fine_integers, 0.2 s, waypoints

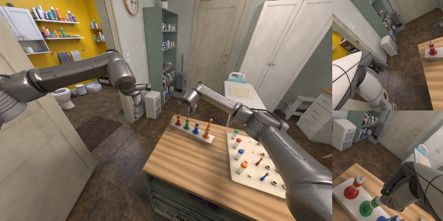R 788 -229 167, 4 -3 -100, 89 -45 5, 3, tips 17 40 134, 25 57 135, 7 60 135, -11 46 60. L 638 93 337, 0 0 -100, -100 0 0, 104, tips 9 10 133, 25 -112 135, 6 -113 135, -11 -113 131. Base. Camera 146 -8 662, 82 -7 -57, -8 -100 0
78840,-22859,16700,26368,16251,319,251,1681,3978,13375,2511,5708,13490,656,5991,13524,-1147,4634,6003,63849,9327,33736,22212,-22210,-33,10370,877,991,13309,2490,-11246,13485,647,-11257,13531,-1138,-11319,13131,0,0,0

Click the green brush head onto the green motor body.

78826,-22850,16393,26367,16251,325,0,1381,5179,12975,2421,5374,13281,620,5054,13083,-1149,4613,6026,63843,9307,33742,22215,-22213,-52,10370,877,991,13309,2492,-11246,13485,647,-11257,13531,-1140,-11319,13131,10,-14,3
